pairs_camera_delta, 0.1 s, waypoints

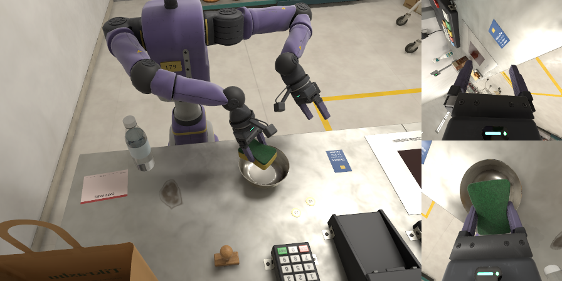R 132 29 825, 43 76 49, -64 64 -43, 51. L 316 -76 861, 57 79 22, -28 -7 96, 68. Camera 766, -5 -64 -76

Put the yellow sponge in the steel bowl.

R: position x=+17 y=+3 z=-5 rotation rx=-1.7 ry=-1.7 rz=-4.3 grip=-1 | L: position x=-1 y=+0 z=+0
